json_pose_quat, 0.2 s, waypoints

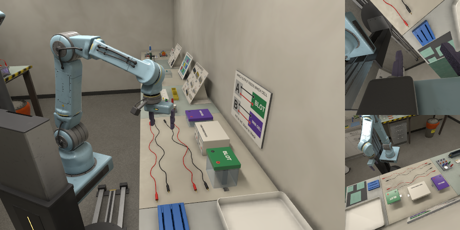R 96 -409 349, 0 0 -100, 0 -100 0, 72. Base. Camera -581 -763 749, 83 34 -44, 37 -93 -2
{"arm": {"position": [0.096, -0.409, 0.349], "rotation": [0.000, 1.000, 0.000, 0.000], "gripper": 0.072}, "base": [0.000, 0.000, 0.000]}

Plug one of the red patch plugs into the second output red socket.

{"arm": {"position": [0.094, -0.409, 0.349]}, "base": [0.047, 0.026, -0.069]}
